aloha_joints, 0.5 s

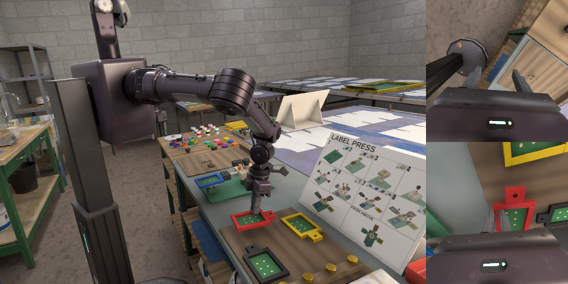R joints 75 87 -110 107 -63 -3 -42, 285 -417 62, -15 9 -98, -50 -87 -1, 11. L joints 124 69 -133 129 -75 2 59, 355 287 212, 0 0 -100, 100 5 0, 70. Torso joints 813. Base. Camera -350 -961 575, 63 72 -29, 73 -67 -9
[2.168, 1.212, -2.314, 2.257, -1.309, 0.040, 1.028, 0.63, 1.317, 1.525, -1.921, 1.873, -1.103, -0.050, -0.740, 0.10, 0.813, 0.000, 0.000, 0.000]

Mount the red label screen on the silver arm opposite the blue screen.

[2.138, 1.223, -2.278, 2.257, -1.324, 0.035, 1.025, 0.64, 1.549, 1.404, -1.897, 1.727, -1.199, 0.111, 0.101, 0.00, 0.813, 0.000, 0.000, 0.000]
